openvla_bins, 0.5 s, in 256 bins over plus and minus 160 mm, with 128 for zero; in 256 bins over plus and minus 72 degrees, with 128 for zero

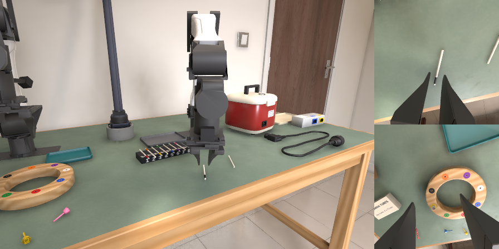R -399 24 504, -3 97 24, 93 -6 37, 75. L 43 92 561, -1 96 26, 100 2 -2, 22. Camera 276, 0 -96 -27

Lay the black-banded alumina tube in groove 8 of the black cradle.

128 128 128 128 128 128 255 130 143 134 129 128 127 74
